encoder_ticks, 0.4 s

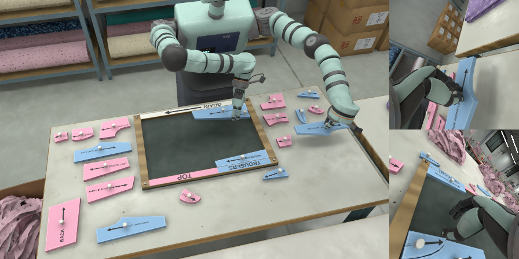R joints 124 31 -93 112 -143 118 -82, 474 6 53, 0 0 -100, 85 -52 0, 32, tips 13 17 105, 20 62 106, 5 62 105. L joints 116 43 -123 39 -117 150 -93, 609 324 67, -10 -12 -99, 79 -61 -1, 4, tips 12 -28 105, 20 -42 106, 5 -47 106. Torso joints 125. Base. Camera 1296 -328 990, -64 12 -76, 20 98 -1
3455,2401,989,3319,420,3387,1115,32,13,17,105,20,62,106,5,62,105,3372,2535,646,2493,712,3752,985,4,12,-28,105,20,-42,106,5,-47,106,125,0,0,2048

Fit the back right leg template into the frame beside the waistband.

3417,2578,955,3354,405,3387,1096,32,13,17,105,20,62,106,5,63,105,3428,2532,717,2720,677,3599,1003,0,13,-35,103,20,-43,106,5,-44,105,125,0,0,2048
